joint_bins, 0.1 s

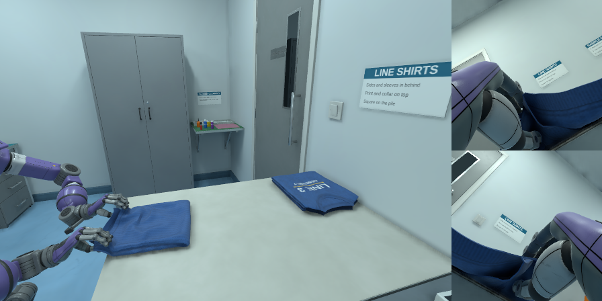R joints 84 41 -89 104 -60 -70 115, 624 -103 839, 92 7 -37, 37 3 93, 20, tips 15 28 124, 21 63 126, 4 63 125, -13 62 122. L joints 84 39 -89 103 -60 -70 113, 623 86 841, 93 -8 -37, -37 4 -93, 22, tips 15 -26 124, 21 -63 125, 4 -63 126, -12 -66 121. Torso joints 311. Base. Camera 935 -748 1334, 14 94 -30, 99 -15 -2

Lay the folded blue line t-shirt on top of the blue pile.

128 128 128 128 128 128 128 31 128 129 128 128 126 128 128 127 128 128 127 128 128 128 128 128 128 128 128 41 128 126 128 128 129 128 128 129 128 128 129 128 128 128 128 128
